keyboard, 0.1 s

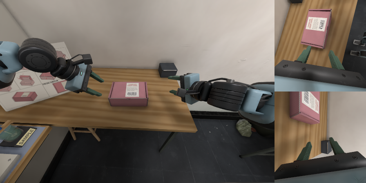R 169 296 334, -38 50 78, -22 -87 45, 60. L -172 285 305, 42 85 32, 1 34 -94, 60. Base. Head -1 46. Camera 457, 0 72 70, 100 0 0

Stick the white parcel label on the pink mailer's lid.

L> a17 r6 s5 x1
